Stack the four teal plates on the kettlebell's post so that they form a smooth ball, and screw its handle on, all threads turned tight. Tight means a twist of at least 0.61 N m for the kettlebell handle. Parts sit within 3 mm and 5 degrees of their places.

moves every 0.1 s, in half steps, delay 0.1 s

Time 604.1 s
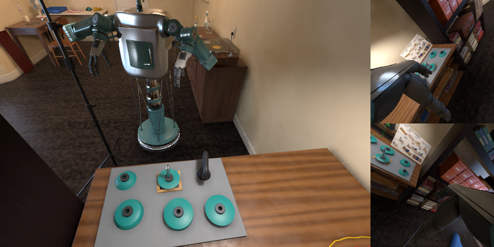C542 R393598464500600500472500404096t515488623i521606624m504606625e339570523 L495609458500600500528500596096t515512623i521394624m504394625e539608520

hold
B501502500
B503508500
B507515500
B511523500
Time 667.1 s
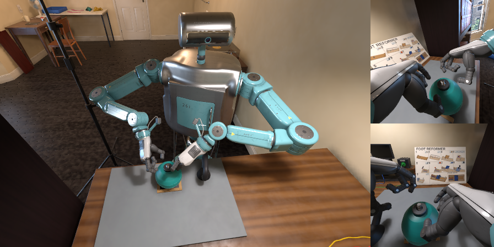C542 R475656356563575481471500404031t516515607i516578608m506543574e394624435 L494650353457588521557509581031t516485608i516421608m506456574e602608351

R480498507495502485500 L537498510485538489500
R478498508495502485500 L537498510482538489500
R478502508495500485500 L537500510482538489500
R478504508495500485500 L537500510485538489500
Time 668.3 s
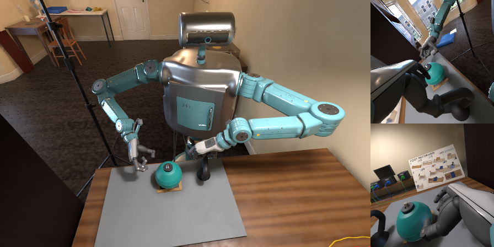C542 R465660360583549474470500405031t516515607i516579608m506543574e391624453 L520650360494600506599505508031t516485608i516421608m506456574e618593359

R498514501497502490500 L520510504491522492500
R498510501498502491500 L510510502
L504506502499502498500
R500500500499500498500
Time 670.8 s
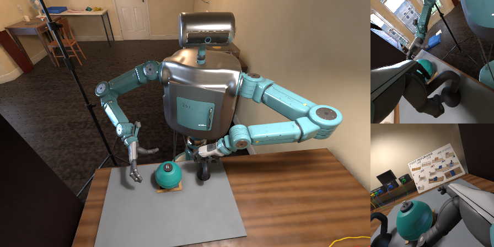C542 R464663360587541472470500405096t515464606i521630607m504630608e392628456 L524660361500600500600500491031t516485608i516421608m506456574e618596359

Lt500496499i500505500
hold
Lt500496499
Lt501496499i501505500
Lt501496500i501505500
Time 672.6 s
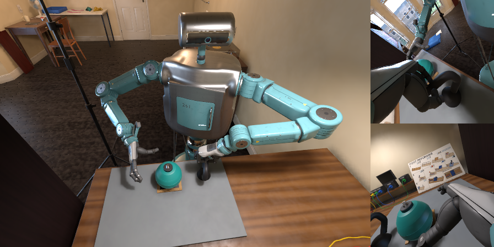C542 R464663360587541472470500405096t515464606i521630607m504630608e392628456 L524659361500600500600500491009t518471606i519438608m506456573e618596359

Lt502482491i504519489m500500497
Lt502482491m500500497
L500496500m500500497
L500490500i504520488m500500497
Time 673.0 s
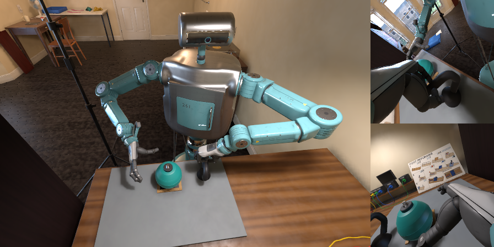C542 R464663360587541472470500405096t515464606i521630607m504630608e392628456 L524659361500600500600500491009t518470607i518438608m507456569e618596359

L500482500e501484502
R500500500 L499474498m500500497
L497468500500494500500
L497458500500482500500t501481489m500500497
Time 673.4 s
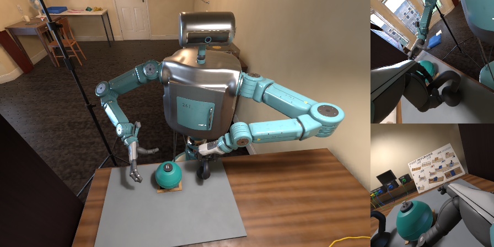C542 R464663360587541472470500405096t515464606i521630607m504630608e393628456 L524656360500600500600500491009t518471607i519438609m507456566e619594359

L494450500500472500500
L490444498500464500500
L486444499500460500500m500499499
L482444497500460500500
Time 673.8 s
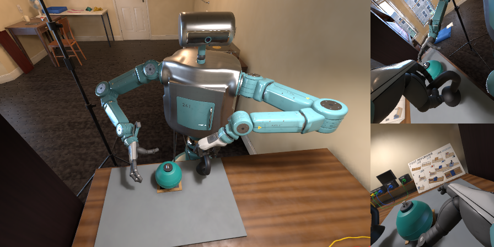C542 R465663360587541472470500405096t515464606i521630607m504630608e393628456 L523645360500600500599500513009t518470607i519438609m507456563e619590360

L475446495500460500500
L469450495501460502500
L464454494501460502500e452458483
L459458492500460500500e439456481
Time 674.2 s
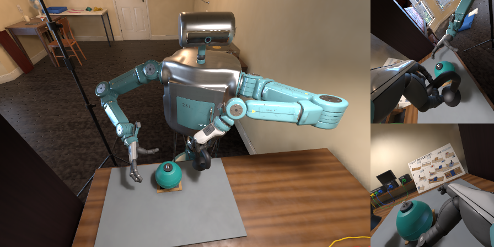C542 R464663360587541472470500405096t515464606i521630607m504630608e393628456 L517635359500600500591500541009t518470607i519438609m507455563e613583357

L455464491500458500500e429458482
L451468492500458500500e423458484
L451474492500460500500e422462488
L448478492500460500500
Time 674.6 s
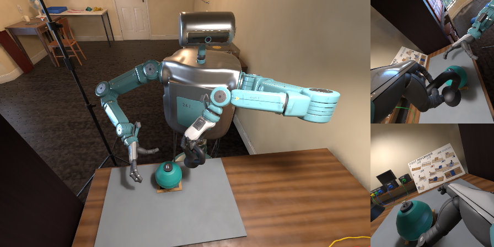C542 R465663360587541472470500405096t515464606i521630607m504630608e393628456 L508628357500600500574500567009t518470607i519438609m507455563e599574353

L447482490500460500500
L444486490498460501500
L444490490498460501500
L444492490500460500500
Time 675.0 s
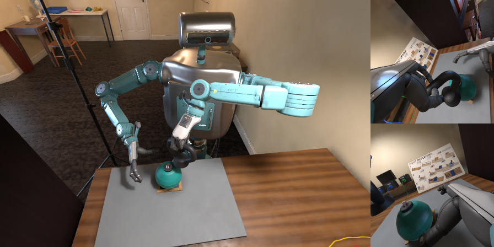C542 R464663360587541472470500405096t515464606i521630607m504630608e393628456 L496625355500600500552500586009t518470607i519438609m507455563e581568352

L448494492500462500500
L456496495500464500500
L468498496498474501500
L478498495498486501500e471494509
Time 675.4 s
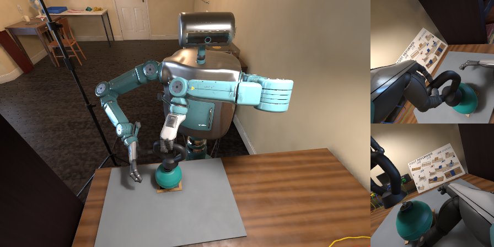C542 R464663360587541472470500405096t515464606i521630607m504630608e393628456 L486624353500600501526499596009t518470607i519438609m507455563e563566354

L487498498e485492507
hold
L500498500
hold
hold
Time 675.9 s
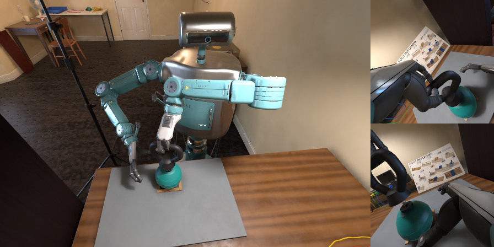C542 R464663360587541472470500405096t515464606i521630607m504630608e393628456 L483624353500600500523500597009t518470607i519438609m507455563e559565356

R500500500
hold
hold
R509504498 L501504502
R519508494 L501512502
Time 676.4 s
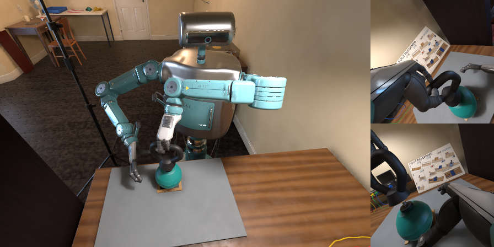C542 R465663360587541472470500405096t515464606i521630607m504630608e393628456 L483624353500600500523500597009t518470607i519438609m507455563e559565355

R526512491 L501520502
R531514490 L500520500
R533516490 L500518500
R535516489 L500516500
